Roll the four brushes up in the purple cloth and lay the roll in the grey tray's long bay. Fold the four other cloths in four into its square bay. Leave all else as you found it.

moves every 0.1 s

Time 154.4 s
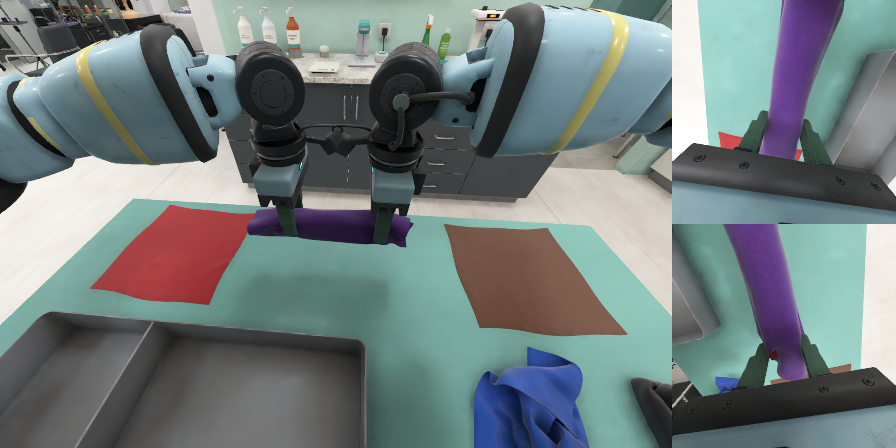C546 R520578319500600500509500600043e590518290 L481578324500600500491500400044e411529291 E500546

B494508500
B495508500
B495507500
B496507499
B497506499
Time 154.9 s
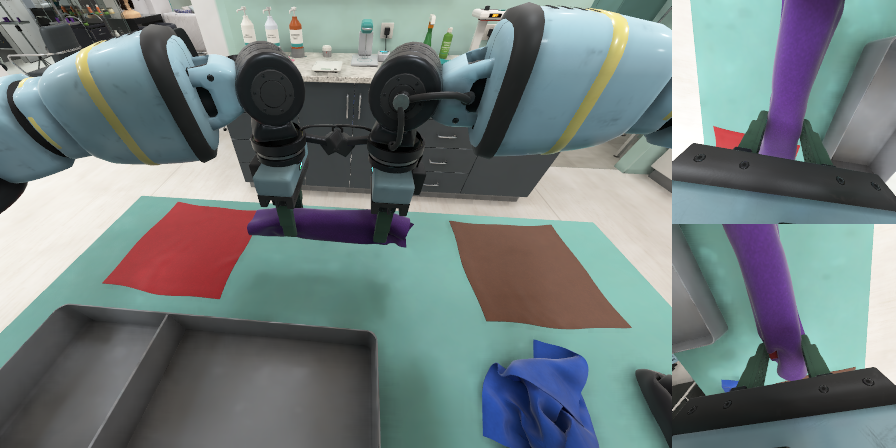C546 R520578319500600500509500600043e590518290 L481578324500600500491500400044e411529292 E500546

B497505500
B498503501
B498502500
hold
hold
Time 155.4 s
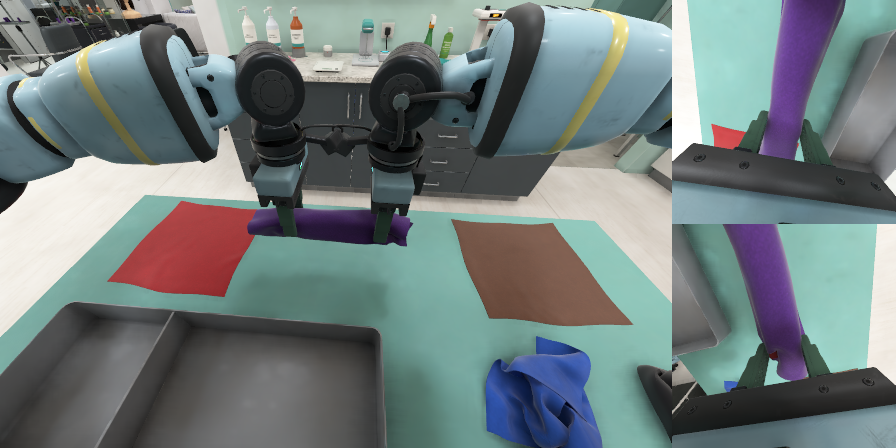C546 R520578319500600500509500600043e590518290 L481578324500600500491500400043e411529292 E500546

B499502500
B498504500
B497505500
B496506500
B496507500
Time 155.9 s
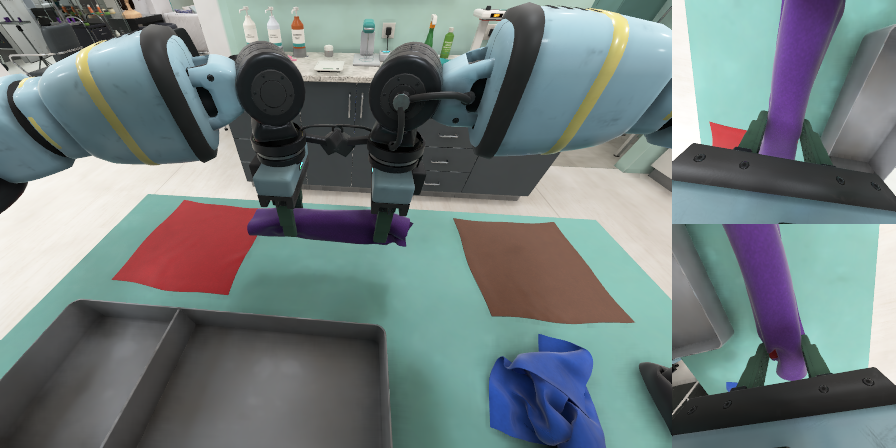C546 R520578319500600500509500600043e590518290 L481578324500600500491500400043e411529292 E500546

B495507500
B495508500
B494509500
B494509500
B495508500
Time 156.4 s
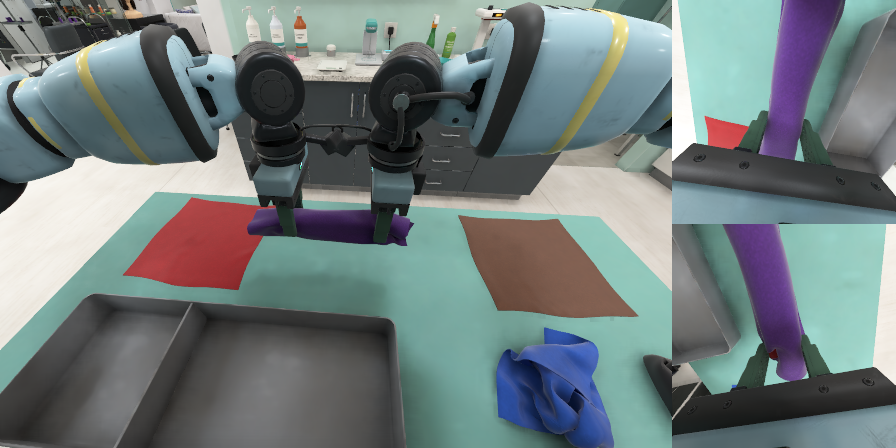C546 R520578319500600500509500600043e590518290 L481578324500600500491500400043e411529292 E500546

B495508500
B495508500
B495507500
B496506500
B497505500
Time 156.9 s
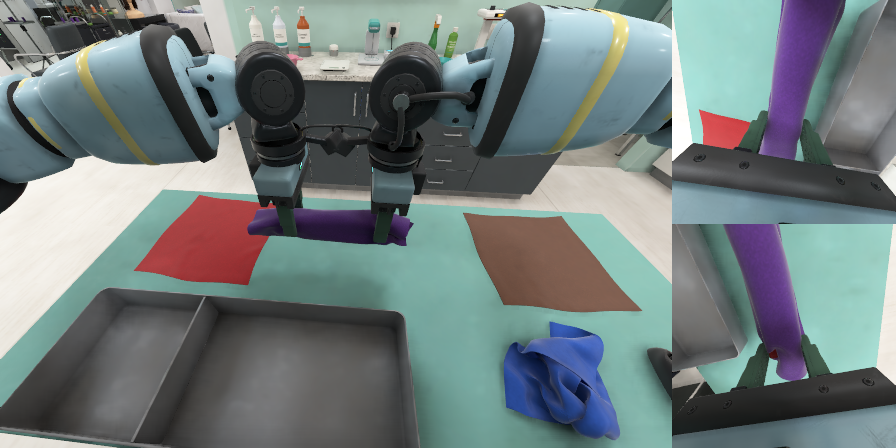C546 R520578319501600500509500600043e590518290 L481578324500600500491500400043e411529292 E500546

B498504500
B498503500
hold
hold
B499501500
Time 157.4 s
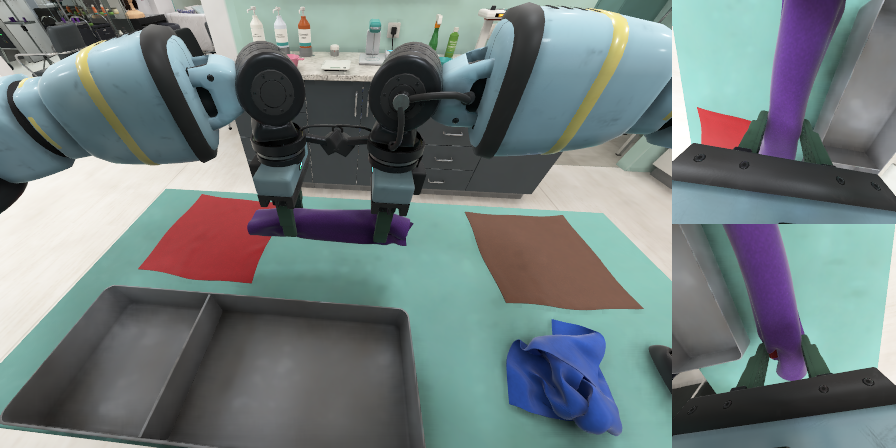C546 R520578319500600500509500600043e590518290 L481578324500600500491500400043e411529292 E500546

B498503500
B497504500
B497505500
B496507500
B495508499
